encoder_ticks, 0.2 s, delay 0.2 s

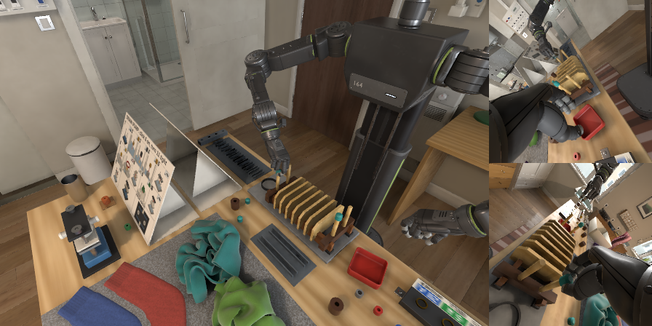R joints 63 47 -85 106 83 -44 -31, 440 -78 151, 12 2 -99, 13 99 4, 9, tips 10 28 104, 20 50 106, 4 49 105, -9 36 47, -18 35 43. L joints 97 85 -119 107 122 -52 -74, 369 341 186, 1 1 -100, -22 98 1, 29, tips 13 -19 104, 20 -60 105, 5 -60 105, -8 -34 55, -18 -33 50. Torso joints 816. Base. Camera 917 368 734, -46 -61 -65, -79 61 -2
2762,2582,1082,3254,2987,1553,1690,9,10,28,104,20,50,106,4,49,105,-9,36,47,-18,35,43,3151,3016,689,3265,3433,1453,1208,29,13,-19,104,20,-60,105,5,-60,105,-8,-34,55,-18,-33,50,816,0,0,2048

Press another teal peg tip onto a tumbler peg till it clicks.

2776,2590,1090,3272,2989,1537,1708,16,10,24,105,20,54,107,4,53,105,-9,36,47,-18,35,43,3152,3018,689,3267,3432,1452,1208,29,13,-19,104,20,-60,105,5,-60,105,-8,-34,54,-18,-33,49,816,0,0,2048
